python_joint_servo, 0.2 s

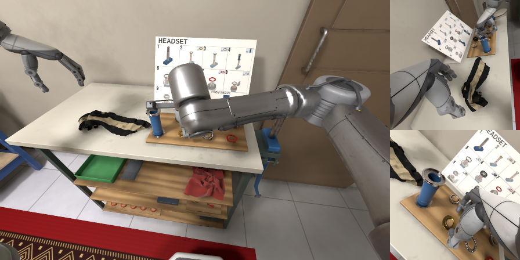R joints 87 30 -70 126 56 -99 100, 525 82 47, 0 0 -100, 99 17 0, 31, tips 14 18 123, 16 83 124, 7 47 80, -11 44 71. L joints 51 96 -24 98 121 -80 -26, 554 482 177, 0 0 -100, -64 77 0, 81, tips 11 -2 134, 25 -100 136, 7 -100 135, -11 -100 131. Torso joints 483. Base. Head 5 42. Camera 137 9 391, 74 6 -67, 9 -100 0
right.servo_j([1.523, 0.526, -1.218, 2.207, 0.982, -1.734, 1.742])
right.gripper.move(0.031)
right.move_thumb(0.014, 0.018, 0.123)
right.move_index(0.016, 0.083, 0.124)
right.move_middle(0.007, 0.047, 0.080)
right.move_ring(-0.011, 0.044, 0.071)
left.servo_j([0.899, 1.671, -0.411, 1.709, 2.107, -1.401, -0.453])
left.gripper.move(0.081)
left.move_thumb(0.011, -0.002, 0.134)
left.move_index(0.025, -0.100, 0.136)
left.move_middle(0.007, -0.100, 0.135)
left.move_ring(-0.011, -0.100, 0.131)
torso.move(0.483)
base.move(0.000, 0.000, 0.000)
head.move(0.088, 0.732)

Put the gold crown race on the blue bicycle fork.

right.servo_j([1.519, 0.523, -1.223, 2.206, 0.976, -1.732, 1.744])
left.move_thumb(0.011, -0.001, 0.134)
left.move_index(0.025, -0.100, 0.135)
